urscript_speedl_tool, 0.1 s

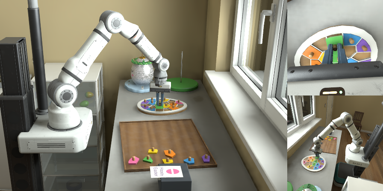R 92 753 1884, -1 100 0, -99 -1 12, 11. Camera 809, 0 35 94, 100 0 0

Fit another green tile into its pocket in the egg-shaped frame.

speedl(in_tool([-0.001, -0.001, 0.041, 0.00, 0.00, 0.00]), a=5)
rq_move(255)
